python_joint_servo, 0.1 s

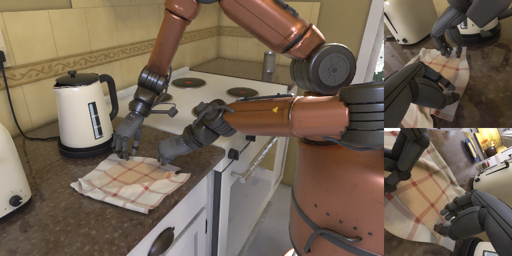R joints 52 31 -27 107 85 41 -148, 260 -590 946, 1 -12 -99, 100 0 1, 16, tips 13 25 105, 17 53 105, 3 54 105, -10 54 103. L joints -38 101 53 70 -124 36 106, 215 -491 942, -34 -41 -84, -76 65 0, 0, tips 13 -30 105, 13 -49 106, 5 -37 62, -8 -34 56. Torso joints 204. Camera 740 -81 1353, -76 -48 -43, -53 85 0
right.servo_j([0.916, 0.534, -0.465, 1.860, 1.481, 0.717, -2.588])
right.gripper.move(0.016)
right.move_thumb(0.013, 0.025, 0.105)
right.move_index(0.017, 0.053, 0.105)
right.move_middle(0.003, 0.054, 0.105)
right.move_ring(-0.010, 0.054, 0.103)
left.servo_j([-0.663, 1.767, 0.930, 1.224, -2.163, 0.620, 1.853])
left.gripper.move(0.000)
left.move_thumb(0.013, -0.030, 0.105)
left.move_index(0.013, -0.049, 0.106)
left.move_middle(0.005, -0.037, 0.062)
left.move_ring(-0.008, -0.034, 0.056)
torso.move(0.204)

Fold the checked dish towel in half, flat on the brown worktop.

right.servo_j([0.917, 0.536, -0.466, 1.857, 1.480, 0.718, -2.586])
left.servo_j([-0.663, 1.767, 0.931, 1.225, -2.165, 0.622, 1.855])
left.move_middle(0.004, -0.036, 0.062)
